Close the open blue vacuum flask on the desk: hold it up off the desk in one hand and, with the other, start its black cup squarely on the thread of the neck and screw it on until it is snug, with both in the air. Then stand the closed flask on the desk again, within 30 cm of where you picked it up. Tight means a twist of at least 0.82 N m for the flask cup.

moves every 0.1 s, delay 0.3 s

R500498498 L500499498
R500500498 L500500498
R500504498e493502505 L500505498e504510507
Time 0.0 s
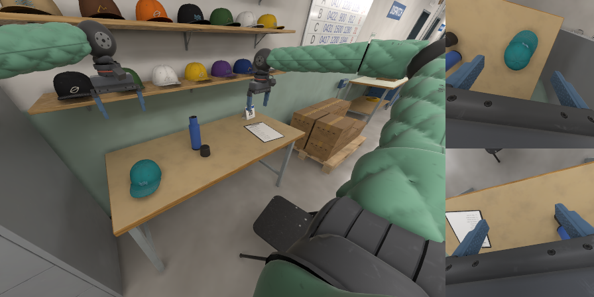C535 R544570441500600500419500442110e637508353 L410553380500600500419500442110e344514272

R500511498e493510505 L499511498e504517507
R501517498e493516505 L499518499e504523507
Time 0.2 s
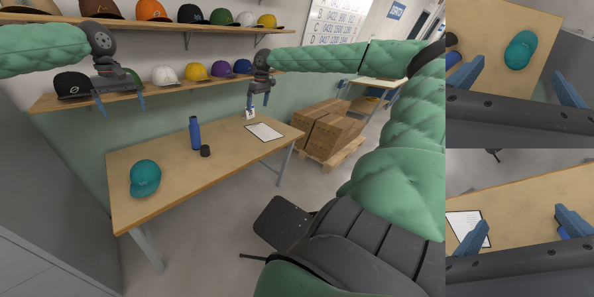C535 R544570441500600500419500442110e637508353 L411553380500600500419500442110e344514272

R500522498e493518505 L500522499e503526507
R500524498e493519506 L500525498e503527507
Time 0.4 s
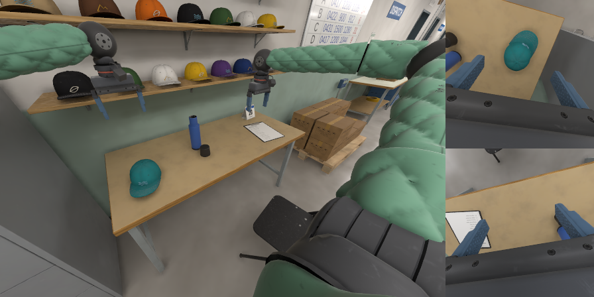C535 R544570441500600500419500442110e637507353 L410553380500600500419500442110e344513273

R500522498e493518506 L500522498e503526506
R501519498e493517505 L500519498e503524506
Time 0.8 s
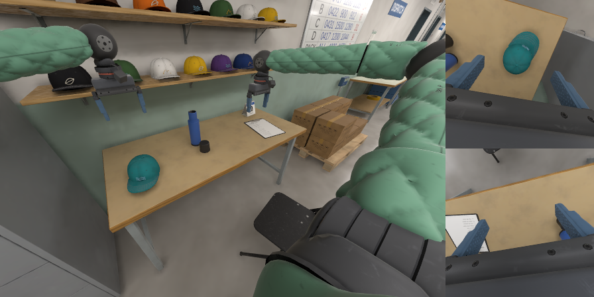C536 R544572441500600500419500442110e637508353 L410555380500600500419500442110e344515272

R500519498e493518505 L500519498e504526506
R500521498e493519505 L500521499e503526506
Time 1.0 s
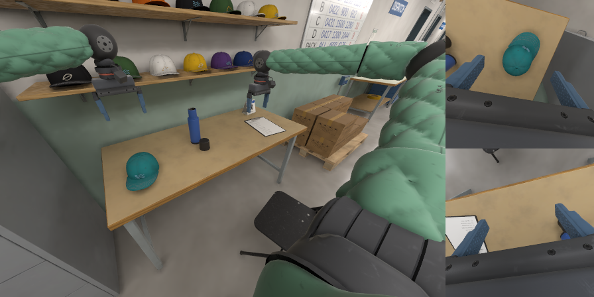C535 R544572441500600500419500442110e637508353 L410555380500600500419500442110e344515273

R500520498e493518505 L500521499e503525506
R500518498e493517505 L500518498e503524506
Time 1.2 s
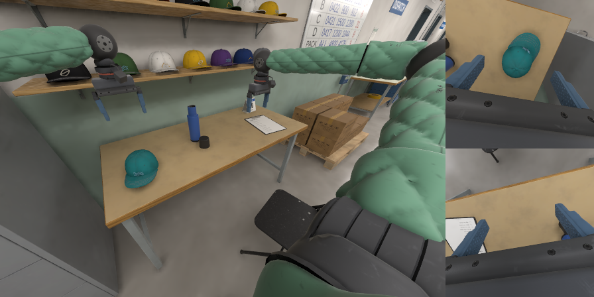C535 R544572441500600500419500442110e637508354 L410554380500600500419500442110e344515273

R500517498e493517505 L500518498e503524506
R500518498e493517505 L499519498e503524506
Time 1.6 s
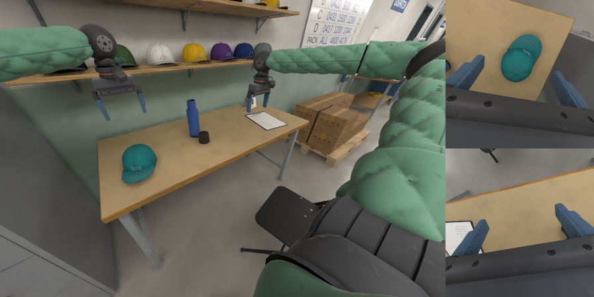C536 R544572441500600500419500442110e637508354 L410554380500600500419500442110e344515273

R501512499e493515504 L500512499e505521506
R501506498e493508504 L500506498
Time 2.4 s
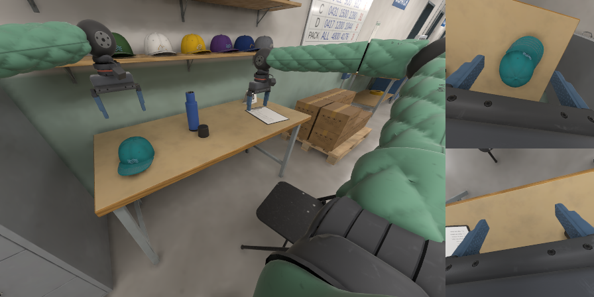C535 R544570441500600500419500442110e637508354 L410553380500600500419500442110e344514273

R499498498 L503505503496512511500
R494499500 L508509507494520519500e531487530
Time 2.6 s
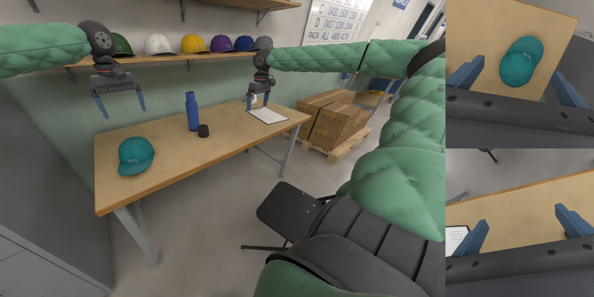C535 R544570441500600500419500442110e637508354 L410553380500600500419500442110e344514273

R486501501500499500500 L509512511492527525500e544468531
R475504504500498500500 L509513513490531529500e555456531
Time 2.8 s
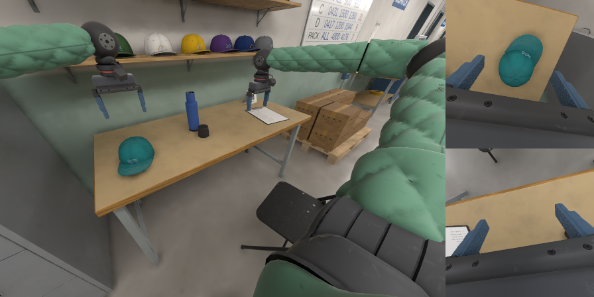C535 R544570441500600500419500442110e637507354 L411554381492600497415492449110e348512276

R466506505501498500500 L508511514490531530500e559456528
R459506506501498500500 L509512515490532531500e557469529
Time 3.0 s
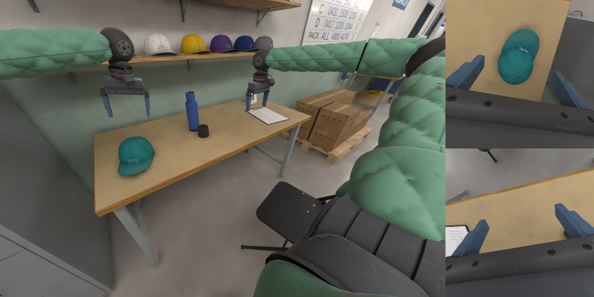C535 R541570442500600500419500441110e634505355 L413557384474596495409474467110e356505282

R458506506500497500500 L509511516490532530500e551482528
R458506507500497500500 L511511517490532530500e547489526
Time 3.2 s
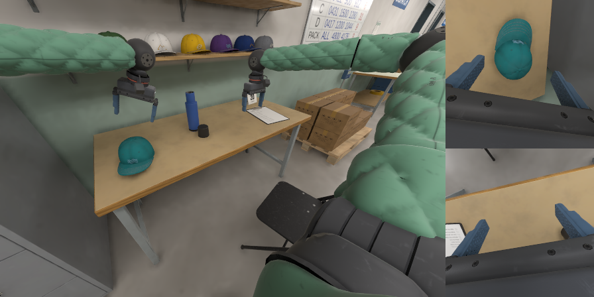C536 R534572443500600500420500440110e628501358 L415560387452588496413452491110e367495286

R458506507501497501500 L513510518490532530500e546491524
R459506506501497501500 L515510519490532531500e545492521
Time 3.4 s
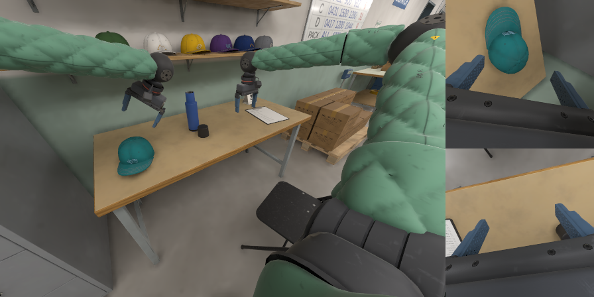C536 R527573444501600500421501439110e624498360 L416562390438579501422438508110e372492289

R460506506 L516510519490532530500e540496519
R460507507500498500500 L517510520491532530500e534501517
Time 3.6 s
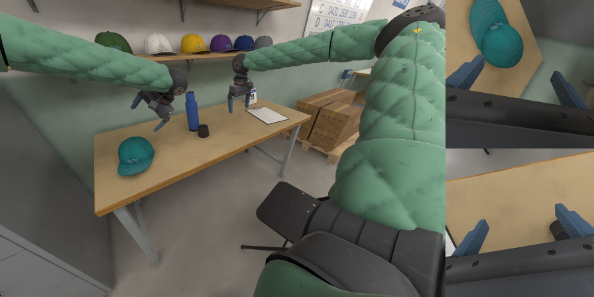C536 R519575446501600500422501437110e615494364 L418565394424564511442425530110e382488293

R459507508500497500500 L518511522491532530500
R461510508 L519511523491531530500e521510516
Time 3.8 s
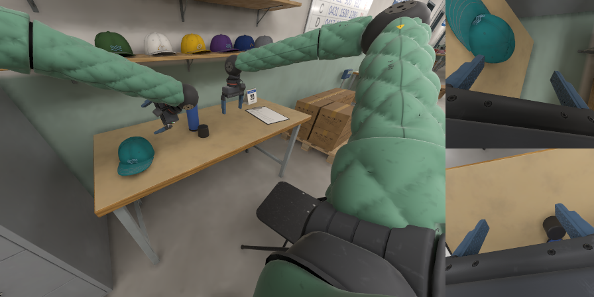C536 R510577448501600500423501436110e608492368 L421567398415547526469417547110e391485296

R464514510501499501500 L521512523491532530500e498526516
R466519512501499501500 L522514523492532530500e478539514
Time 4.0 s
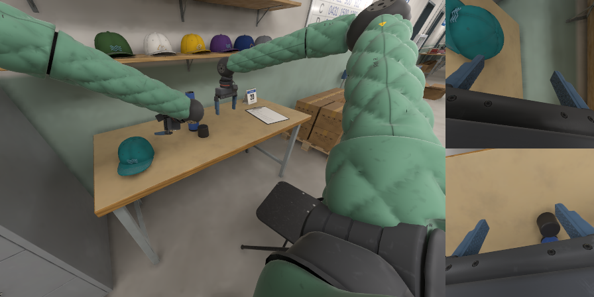C536 R501579450501600500424500435110e599490371 L425570403415530544500418557110e398484299

R468522513 L522514522492532530500e473538510
R469522513 L523514522491532530500e474533506
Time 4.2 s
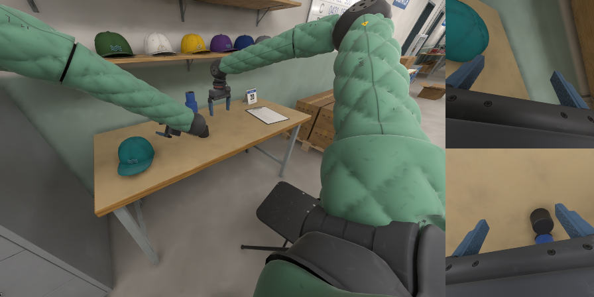C536 R491583453500600500425500433110e586490376 L431573410426512566539429558110e402487303

R470522513 L525514521491532530500e473530502
R470523513 L525516520491532530500e470530499
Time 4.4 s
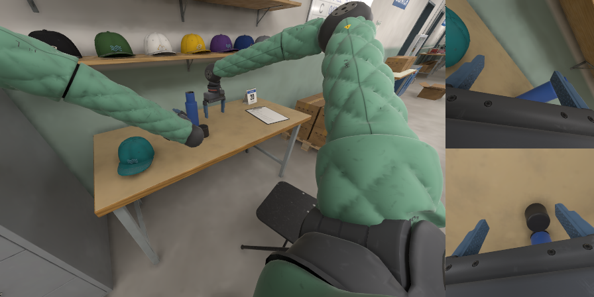C536 R484588455500600500426500433110e579491380 L435576415441502581566444550110e397493304

R471521512 L524516517492530528500e467532497
R477517509 L518512513494524522500e470530497
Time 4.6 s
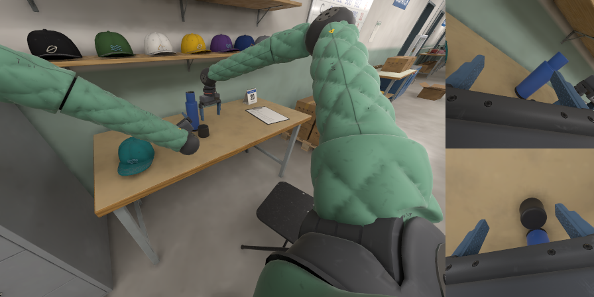C536 R478593459500600500426500433110e572494383 L441580420462497592587464535110e391498304

R485510506 L511508508495516514500e478524498
R493503502 L506502504497509507500e488516500
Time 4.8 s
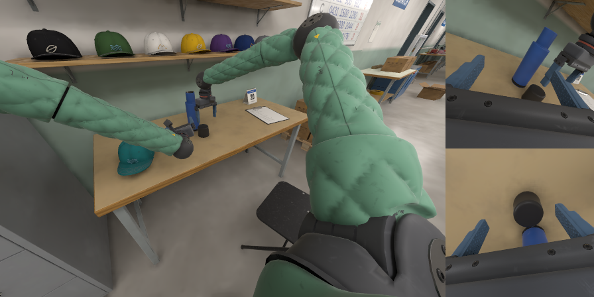C536 R472598461500600500426500433110e564497386 L447583424484497599598486516110e385503303

L502499500e495512502
hold
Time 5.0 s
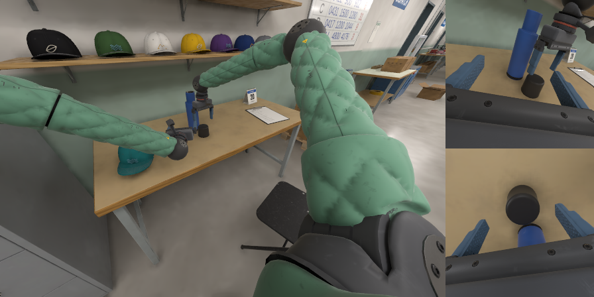C536 R469601463500600500426500433110e561498387 L450586426496500600600498504110e381506301

L499498499
R500498499 L498499499500500500500
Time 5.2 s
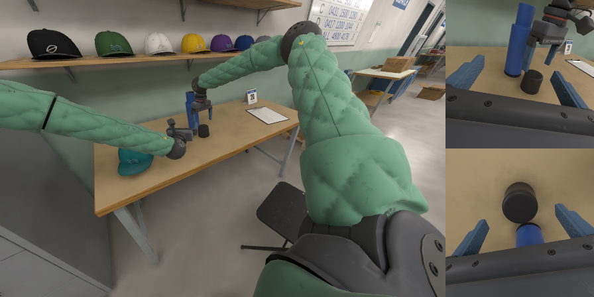C536 R468602463500600500426500433110e560499387 L450586426499500600600500501110e379507301

hold
R500497498
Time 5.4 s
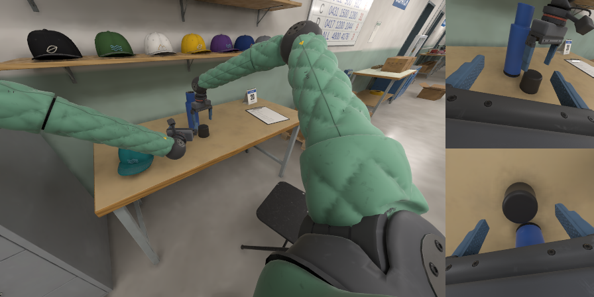C536 R468602463500600500426500433110e560499387 L450586426499500600600500501110e379508301

R500496498
R500496498
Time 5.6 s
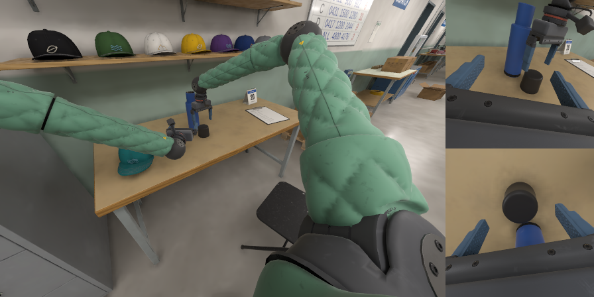C536 R468602463500600500426500433110e560499387 L450587426499501600600500501110e379508301

hold
hold
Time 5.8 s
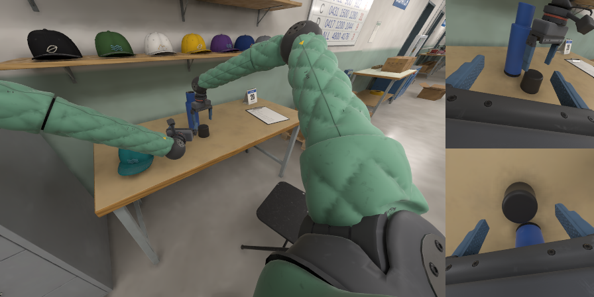C536 R468602463500600500426500433110e560499387 L450587426499501600600500501110e379508301

R500505499
R500515499
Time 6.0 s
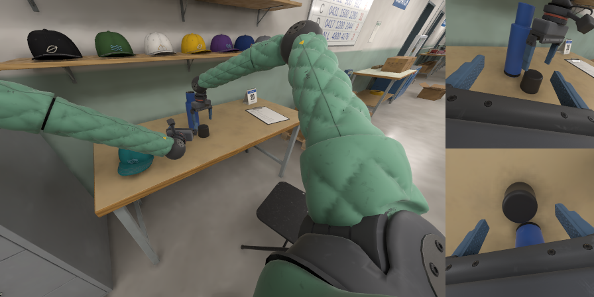C536 R468601463500600500426500433110e560499387 L450586426499501600600500501110e379508301

R500527499 L500498499
R500535499
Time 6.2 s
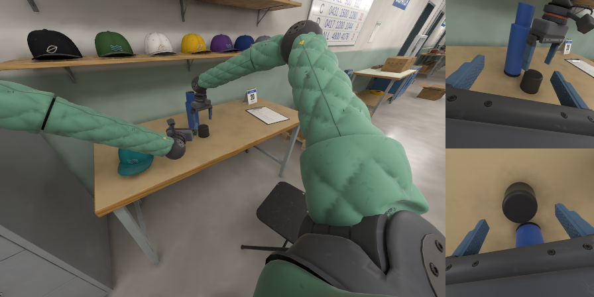C536 R468601463500600500426500433110e560499387 L450586426499501600600500501110e379508301

R500535499
R500529499
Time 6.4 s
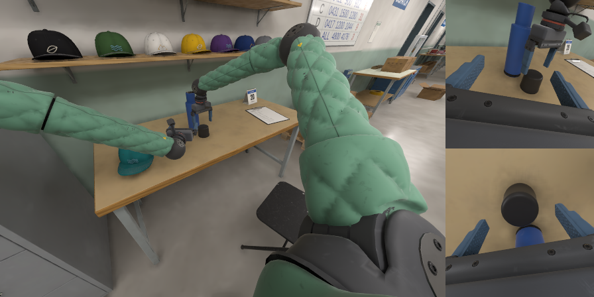C536 R468606463500600500426500433110e559500388 L450586426499501600600500501110e379508301

R500517498
R500509498500500500460
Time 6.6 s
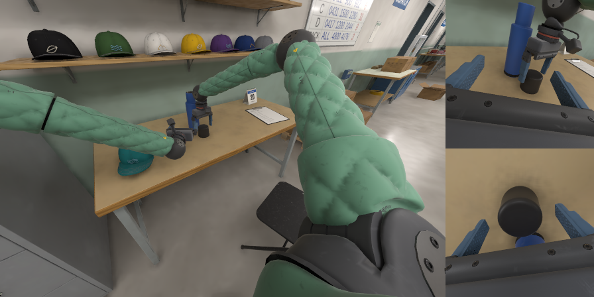C536 R468616463500600500426500433110e557505390 L450586426499501600600500501110e379508301

R500502498500500500460
R500499498500500500460
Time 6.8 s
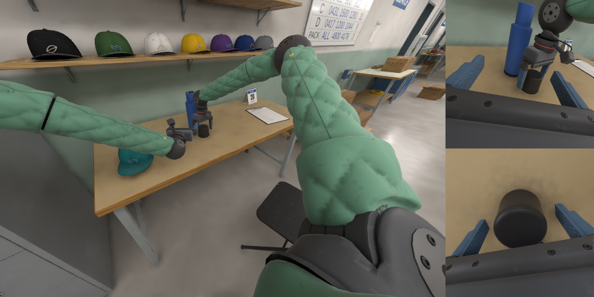C536 R468621463500600500426500433110e557507390 L450586426499501600600500501110e379507301

R500498499500500500460
R500498499500500500460
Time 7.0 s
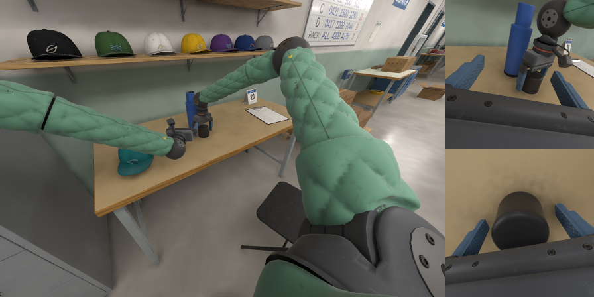C536 R468622463500600500426500433089e556508391 L450586426499501600600500501110e379507301

R500498499500500500490
R500496499500500500490
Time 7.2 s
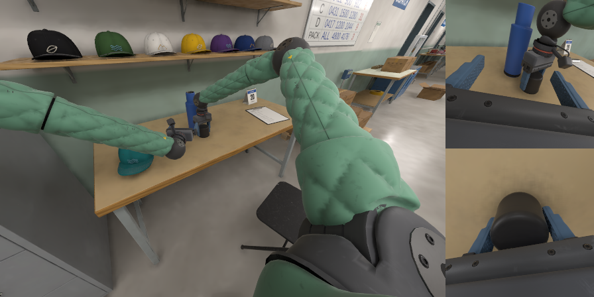C536 R468622463500600500426500433073e556508391 L450586426499501600600500501110e379507301

R500488498500500500490
R500477498
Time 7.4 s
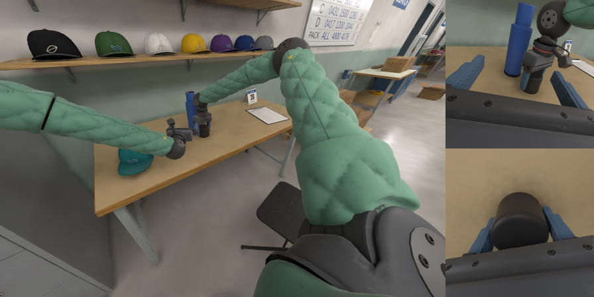C536 R468622463500600500426500433072e556508391 L450586426499501600600500501110e379507301

R500461498
R500448499
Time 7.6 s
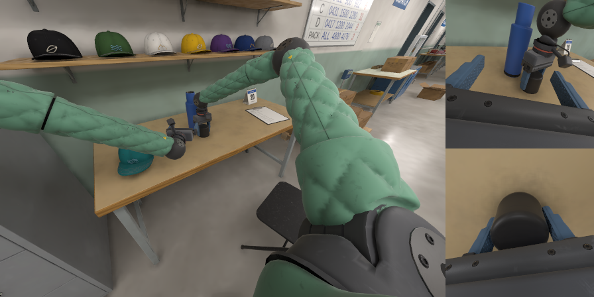C536 R468622463500600500426500433072e556508391 L450586426499501600600500501110e379507301

R500441499500498500500 L500498502
R501442498500493500500 L500498506
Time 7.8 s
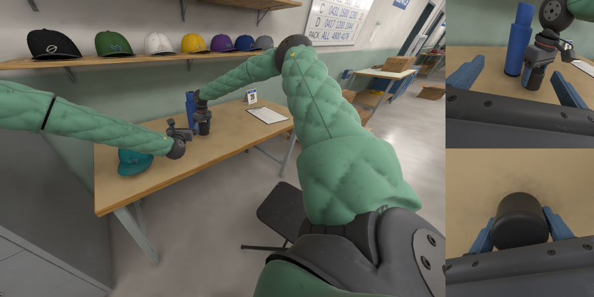C536 R468614463500600500426500433072e558505390 L450586426499501600600500501110e379507301

R502441497500480500500e502488494 L499498513
R503442495500467499500 L500498517
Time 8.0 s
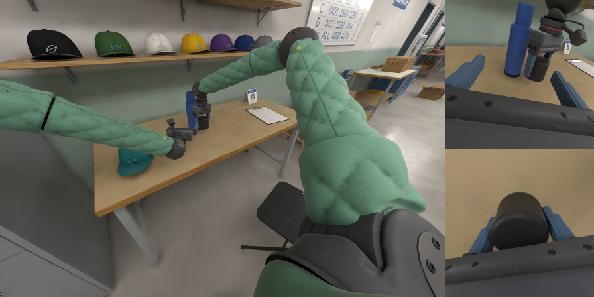C536 R468602463500600500427500432072e561500388 L450586427499501600600500501110e379508301

R505442494500457499500 L500498519
R506443493500451500500 L499498520501500500500
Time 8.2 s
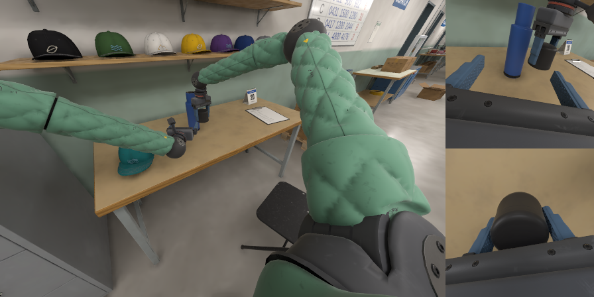C536 R468590463499600500436500423072e563496385 L450586429499501600600500501110e380508302

R507442493500448500500 L499497521e510514511
R506442492500447500500 L500497520e512513512
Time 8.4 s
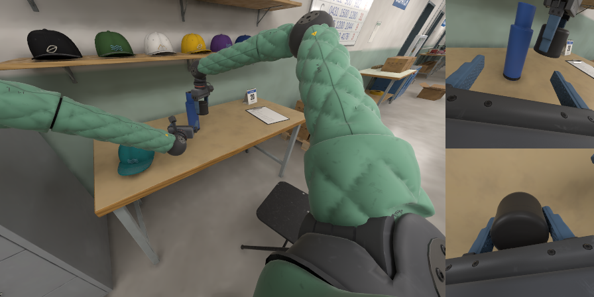C536 R469578462500600500462500407072e566493384 L450586434499501600600500501110e381510303

R506442493500446500500 L500497520e512512511
R505447493500447500500 L499498520
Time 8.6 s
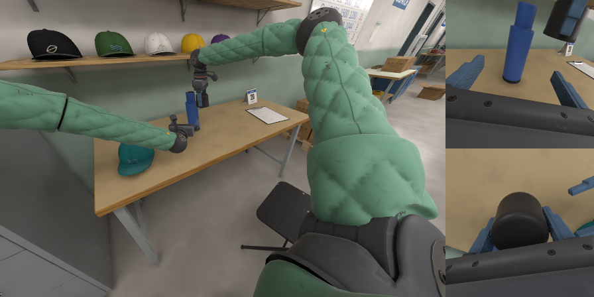C536 R471566461500600500499500400072e570492382 L450586439499500600600500501110e383511305

R501460493500448500500 L499498520
R497472493501447500500 L499498520e504525510
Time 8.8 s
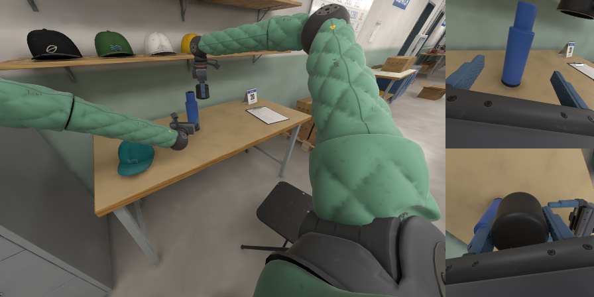C536 R472554460500600500539500408072e573491381 L450586443499500600600500501110e385512307

R495484494501446500500 L499497520e499531509
R493490494500446500500 L498498521e502530510
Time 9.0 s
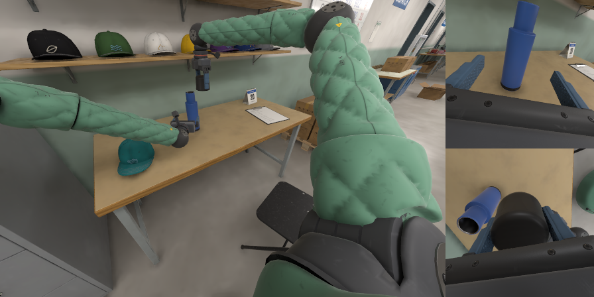C536 R472546459499600500563500423072e573490381 L450586447499500600600500501110e386513307

R492494494500447499500 L499497520e509522511
R492495494500446500500 L500498520e514519512
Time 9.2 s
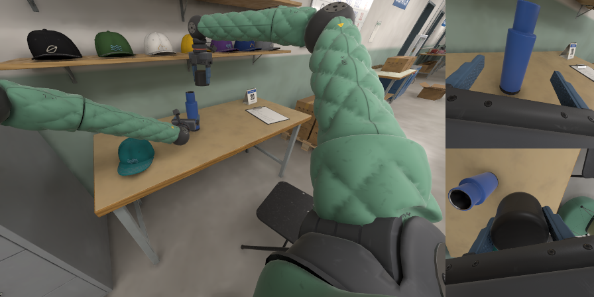C536 R472541458500600500588500453072e574490381 L449585452499500600600500501110e386516309

R493494494500448500500 L500497519e515516511
R494494494500450500500 L501497518e514518511
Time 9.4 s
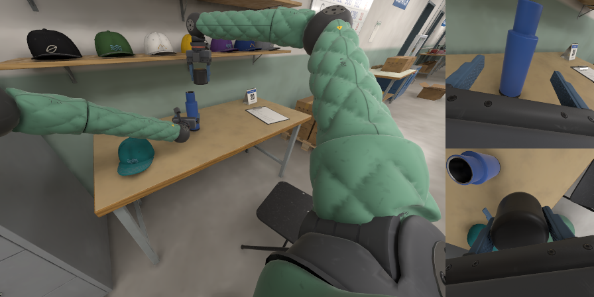C536 R470540457500600500600500491072e574492381 L449586456499500600600500501110e386521310

R494495495500461500500 L500497514e509521509
R495496496500473500500 L499498509e504523507
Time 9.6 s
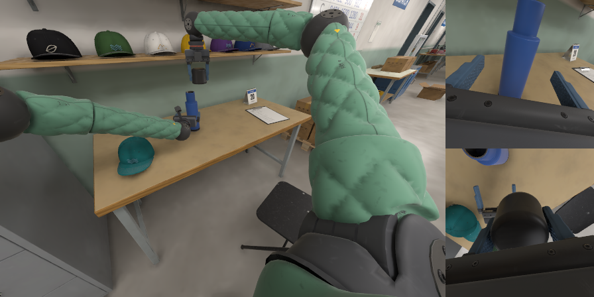C536 R468539456500600500592500539072e573494383 L449585462499500600600500501110e390524312

R497497497500486500500 L499498504
hold
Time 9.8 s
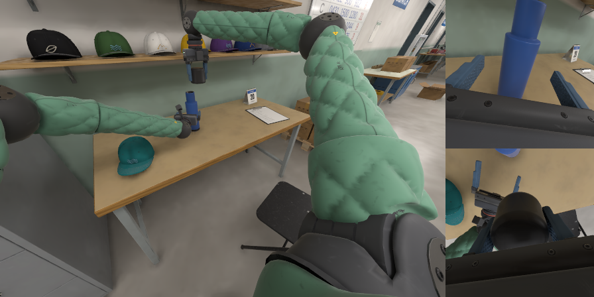C536 R467539455500600500576500565072e572496383 L449585466499500600600500501110e391526314

hold
hold
